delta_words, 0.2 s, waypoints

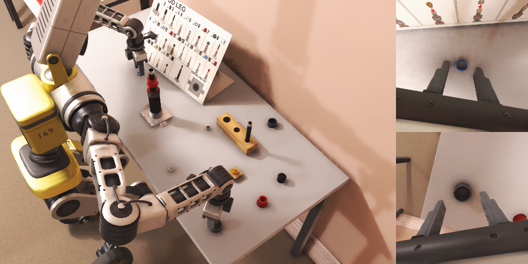R 50 1108 553, -3 100 1, 35 0 94, 60. L -246 1156 1249, -1 100 0, 45 1 -89, 42. Base. Camera 1186, 0 78 62, 100 0 0

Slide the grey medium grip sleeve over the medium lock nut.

R right 5 down 28 near 3 tipnear 1 ccw 3 tipright 2 L right 0
